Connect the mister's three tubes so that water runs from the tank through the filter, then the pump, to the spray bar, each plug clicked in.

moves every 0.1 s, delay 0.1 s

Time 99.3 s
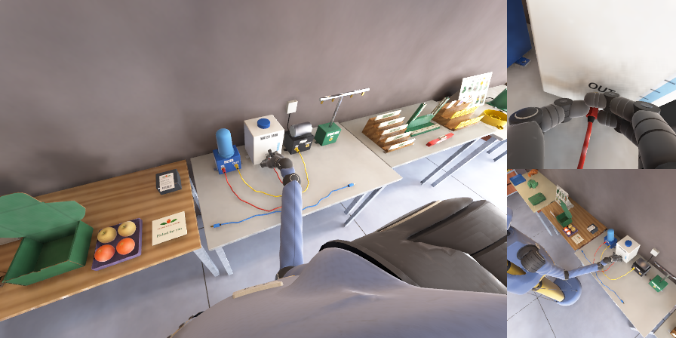C549 R528710454475560576584474548003t500485659i515500657m485520662e539691277 E476549

R503497493500498499500t500496499i500517502m500503499
R503498492501497499500m500499499
R503499493501497499500i500507502m500495499
R503500493500496498500
R502500495
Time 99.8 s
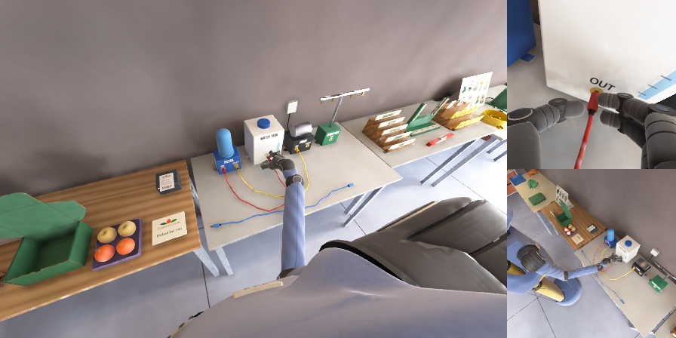C549 R530710451473560575582473551019t500479658i515518659m485523661e540692275 E476549

Ri500501500
Rm500499500
hold
Rt500504500i500496500m500496500
R499499499t500505500i500495500m500495500
R499500499i500495500m500495500
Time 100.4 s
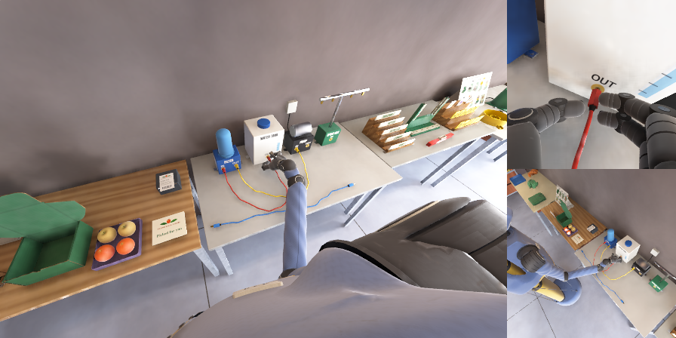C549 R530710450472561574580472553017t500480658i515519660m485519660e541692275 E476549

R499500499t500503500i500495500m500495500
Rt500503500i500495500m500495500
Rt500503500i500495500m500495500
Rt500504500i500495500m500495500
Rt500504500i500495500m500494499
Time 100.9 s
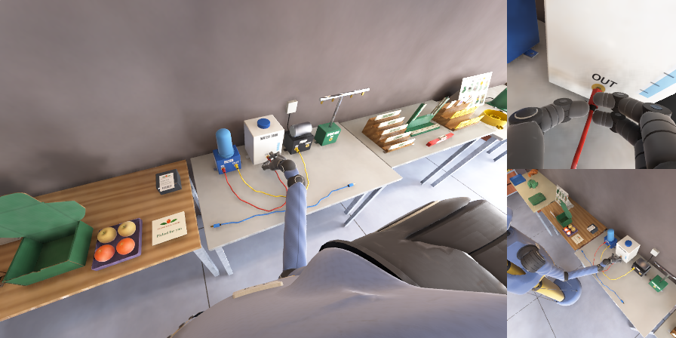C549 R530711450472561574580472553003t500486658i515511660m485512661e541692275 E476549

Rt500504500i500495500m500500499
Rt500499500i500495500
Rt500505497i500497498m500494497
R499498500t500509494i500495496m500489495
R498497501
